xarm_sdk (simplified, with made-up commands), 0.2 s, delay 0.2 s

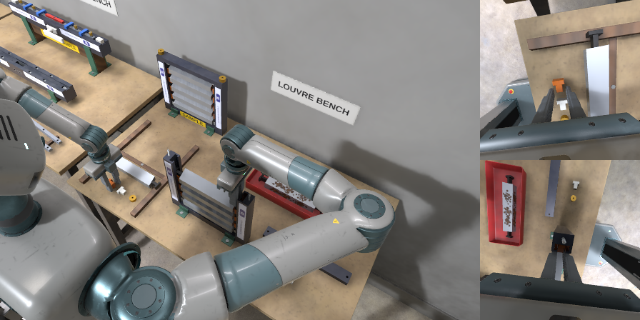R 488 -150 993, 0 0 -100, -100 0 0, 15. L 398 335 784, 0 0 -100, 100 0 0, 30. Base. Camera 0 -437 1902, 54 31 -79, 53 -84 3
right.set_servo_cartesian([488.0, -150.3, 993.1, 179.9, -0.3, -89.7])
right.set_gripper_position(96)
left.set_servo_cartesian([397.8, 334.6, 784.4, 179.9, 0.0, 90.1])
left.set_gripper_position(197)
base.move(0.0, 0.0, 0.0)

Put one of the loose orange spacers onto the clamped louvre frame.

right.set_servo_cartesian([487.8, -150.4, 987.0, 180.0, -0.2, -89.7])
right.set_gripper_position(0)
left.set_servo_cartesian([397.6, 334.8, 784.4, 179.9, 0.0, 90.1])
base.move(0.1, -0.1, 0.0)
